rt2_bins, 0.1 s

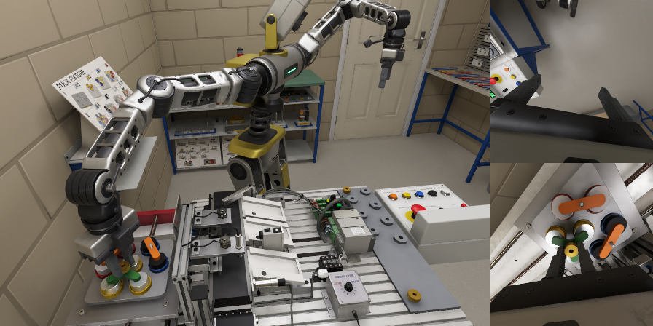R 66 -767 991, 0 0 -100, -13 99 0, 24. L 397 244 1162, 0 0 -100, 0 100 0, 110. Base. Camera 512 -958 1485, -46 71 -53, 85 52 -4

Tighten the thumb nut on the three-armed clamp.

0 128 128 128 128 128 85 221 128 128 128 128 128 128 0 128 128 128
